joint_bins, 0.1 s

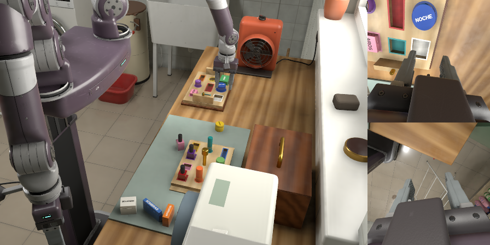R joints 58 29 28 109 0 14 -93, 234 -469 1062, 0 0 -100, 57 -82 0, 60. L joints 39 65 17 74 0 24 52, 409 468 938, 0 0 -100, 100 2 0, 47. Torso joints 918. Base. Camera 635 -853 1722, -23 77 -60, 95 30 1

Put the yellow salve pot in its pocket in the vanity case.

128 128 128 128 128 128 128 163 118 123 132 135 129 122 137 129 128 128 128 128
